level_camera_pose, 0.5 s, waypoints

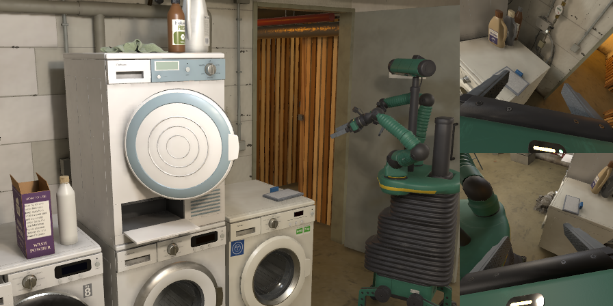R 905 494 3168, -48 59 -65, -87 -29 39, 110. L 605 452 2817, -75 47 46, 44 -17 88, 110. Base. Camera 851, 0 20 98, 100 0 0
R726624999452559435413471539110 L651613954425547546544483588110 B500500500

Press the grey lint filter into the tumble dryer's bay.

L624615950424549543527463589110
